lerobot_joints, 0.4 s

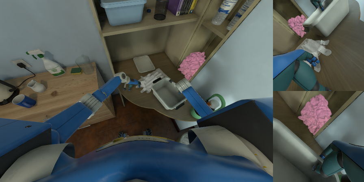R joints -2 37 -13 106 -1 -90 84, 453 -411 93, -1 0 -100, 41 -91 -1, 0, tips 13 39 124, 17 52 124, 5 52 124. L joints 41 6 -38 42 65 -49 -60, 587 -36 14, 0 -1 -100, -28 96 -1, 86, tips 15 3 124, 21 -98 125, 4 -97 125. Torso joints 725. Base. Camera 119 -8 749, 51 -5 -86, -10 -99 0
{"right_j1.pos": -1.8, "right_j2.pos": 37.1, "right_j3.pos": -13.3, "right_j4.pos": 106.0, "right_j5.pos": -0.9, "right_j6.pos": -90.2, "right_j7.pos": 83.8, "right_grip.pos": 0, "right_thumb_x.pos": 12.9, "right_thumb_y.pos": 39.1, "right_thumb_z.pos": 123.6, "right_index_x.pos": 16.7, "right_index_y.pos": 51.9, "right_index_z.pos": 124.3, "right_middle_x.pos": 4.7, "right_middle_y.pos": 51.9, "right_middle_z.pos": 124.0, "left_j1.pos": 41.2, "left_j2.pos": 5.5, "left_j3.pos": -37.7, "left_j4.pos": 41.9, "left_j5.pos": 65.2, "left_j6.pos": -48.8, "left_j7.pos": -60.4, "left_grip.pos": 90, "left_thumb_x.pos": 15.3, "left_thumb_y.pos": 3.5, "left_thumb_z.pos": 124.2, "left_index_x.pos": 21.2, "left_index_y.pos": -97.5, "left_index_z.pos": 125.3, "left_middle_x.pos": 4.1, "left_middle_y.pos": -97.5, "left_middle_z.pos": 125.1, "t1.pos": 725.1, "forward.pos": 0.0, "left.pos": 0.0, "turn_left.pos": 0.0}

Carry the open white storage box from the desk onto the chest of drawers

{"right_j1.pos": -1.5, "right_j2.pos": 37.0, "right_j3.pos": -13.6, "right_j4.pos": 105.6, "right_j5.pos": -1.5, "right_j6.pos": -89.9, "right_j7.pos": 84.1, "right_grip.pos": 0, "right_thumb_x.pos": 19.8, "right_thumb_y.pos": 68.1, "right_thumb_z.pos": 109.5, "right_index_x.pos": 19.9, "right_index_y.pos": 35.3, "right_index_z.pos": 117.1, "right_middle_x.pos": 4.4, "right_middle_y.pos": 45.3, "right_middle_z.pos": 119.7, "left_j1.pos": 41.7, "left_j2.pos": 5.1, "left_j3.pos": -37.9, "left_j4.pos": 40.7, "left_j5.pos": 65.1, "left_j6.pos": -48.9, "left_j7.pos": -60.6, "left_grip.pos": 91, "left_thumb_x.pos": 15.3, "left_thumb_y.pos": 3.6, "left_thumb_z.pos": 124.2, "left_index_x.pos": 21.1, "left_index_y.pos": -96.9, "left_index_z.pos": 124.9, "left_middle_x.pos": 4.2, "left_middle_y.pos": -99.6, "left_middle_z.pos": 125.7, "t1.pos": 724.9, "forward.pos": 0.0, "left.pos": 0.0, "turn_left.pos": 0.0}
